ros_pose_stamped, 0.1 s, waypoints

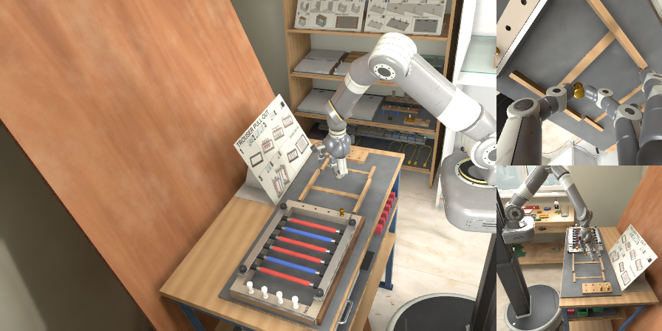R 505 -215 979, 3 -5 -100, 45 -89 6, 10, tips 0 -18 175, 30 97 176, 0 15 178, -30 95 176. Base. Camera 372 1226 2060, 26 -78 -58, -97 -23 -12
pose: {position: {x: 0.5051, y: -0.2151, z: 0.9795}, orientation: {x: 0.972, y: 0.231, z: 0.007, w: 0.029}}
gripper: {position: 0.0104}
thumb: {thumb_x: 0.0000, thumb_y: -0.0182, thumb_z: 0.1752}
index: {index_x: 0.0303, index_y: 0.0971, index_z: 0.1758}
middle: {middle_x: 0.0000, middle_y: 0.0155, middle_z: 0.1776}
ring: {ring_x: -0.0303, ring_y: 0.0951, ring_z: 0.1755}
base: {forward: 0.0000, left: 0.0000, turn_left: 0.000}

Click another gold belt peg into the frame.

pose: {position: {x: 0.5107, y: -0.1808, z: 0.9793}, orientation: {x: 0.973, y: 0.231, z: 0.005, w: 0.028}}
gripper: {position: 0.0000}
thumb: {thumb_x: 0.0000, thumb_y: 0.0066, thumb_z: 0.1633}
index: {index_x: 0.0303, index_y: 0.0974, index_z: 0.1757}
middle: {middle_x: 0.0000, middle_y: -0.0220, middle_z: 0.1567}
ring: {ring_x: -0.0303, ring_y: 0.0947, ring_z: 0.1757}
